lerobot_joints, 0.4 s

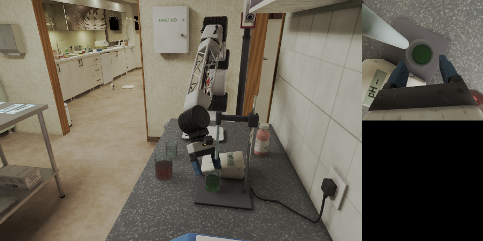R joints 6 13 35 77 43 34 -73, 1003 -26 78, 48 34 -81, 57 -82 0, 71. Camera 1686 -12 553, -91 -15 -39, -16 99 -1
{"j1.pos": 5.7, "j2.pos": 12.6, "j3.pos": 35.0, "j4.pos": 77.1, "j5.pos": 43.3, "j6.pos": 34.3, "j7.pos": -72.6, "grip.pos": 75}

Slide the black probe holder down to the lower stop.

{"j1.pos": 6.2, "j2.pos": 10.3, "j3.pos": 31.2, "j4.pos": 78.4, "j5.pos": 35.3, "j6.pos": 38.9, "j7.pos": -64.9, "grip.pos": 32}
